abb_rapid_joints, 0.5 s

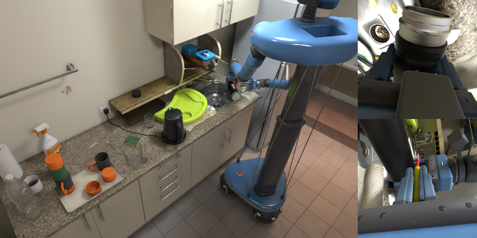R joints -10 13 52 96 -63 -26, 525 64 952, 28 95 -11, 3 10 99, 11. L joints -9 28 55 0 -83 3, 590 131 894, 0 0 -100, -11 -99 0, 74. Torso joints 830. Base. Camera -1227 977 2167, 75 -15 -65, -20 -98 0
T_ROB_R: MoveAbsJ [-10.1,12.6,51.7,96.1,-63.4,-25.8], vmax, fine, tool0;
T_ROB_R: g_MoveTo 11.2;
T_ROB_L: MoveAbsJ [-9.4,28.3,55.1,0.1,-83.4,3.1], vmax, fine, tool0;
T_ROB_L: g_MoveTo 73.6;
Set_torso [830.3];
Set_base [0.0,0.0,0.0];

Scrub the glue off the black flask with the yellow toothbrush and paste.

T_ROB_R: MoveAbsJ [-11.2,8.1,57.9,94.9,-61.9,-23.4], vmax, fine, tool0;
T_ROB_R: g_MoveTo 0.9;
T_ROB_L: MoveAbsJ [-9.3,29.0,53.4,0.2,-82.6,2.8], vmax, fine, tool0;
T_ROB_L: g_MoveTo 63.8;
Set_base [-0.4,0.0,0.0];
